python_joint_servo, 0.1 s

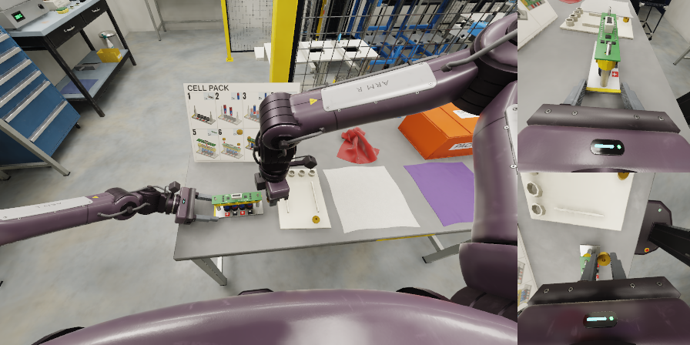R joints 112 24 -115 114 -68 12 -101, 405 -70 132, 0 0 -100, -99 -15 0, 23. L joints 75 56 -121 93 -5 40 -132, 445 114 16, 1 -89 -45, -100 -1 0, 64. Torso joints 770. Base. Head -6 53. Camera 130 -6 623, 60 -6 -80, -10 -100 0
right.servo_j([1.950, 0.426, -2.005, 1.994, -1.186, 0.205, -1.759])
right.gripper.move(0.023)
left.servo_j([1.309, 0.983, -2.114, 1.616, -0.081, 0.693, -2.312])
left.gripper.move(0.064)
torso.move(0.770)
base.move(0.000, 0.000, 0.000)
head.move(-0.099, 0.919)

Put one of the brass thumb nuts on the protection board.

right.servo_j([1.948, 0.349, -1.999, 1.936, -1.175, 0.229, -1.884])
right.gripper.move(0.000)
left.servo_j([1.309, 0.985, -2.114, 1.615, -0.081, 0.696, -2.312])
left.gripper.move(0.054)
